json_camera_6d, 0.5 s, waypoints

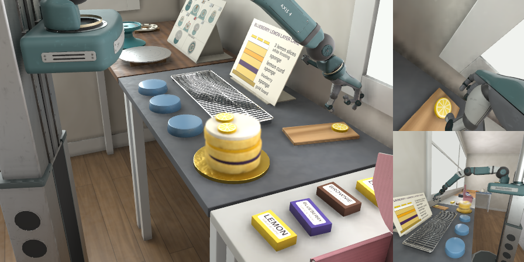R 446 -65 1268, 1 89 46, 97 -12 21, 40, tips 15 9 116, 15 84 116, 6 43 74. Camera 1469, -1 -89 -46
{"arm": {"position": [0.446, -0.065, 1.268], "rotation": [-0.244, -0.441, 0.864, 0.970, -0.119, 0.213], "gripper": 0.040, "thumb": [0.015, 0.009, 0.116], "index": [0.015, 0.084, 0.116], "middle": [0.006, 0.043, 0.074]}}

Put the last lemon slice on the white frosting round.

{"arm": {"position": [0.444, -0.033, 1.283], "rotation": [-0.240, -0.446, 0.862, 0.971, -0.118, 0.209], "gripper": 0.040, "thumb": [0.015, 0.009, 0.116], "index": [0.015, 0.083, 0.115], "middle": [0.006, 0.043, 0.074]}}
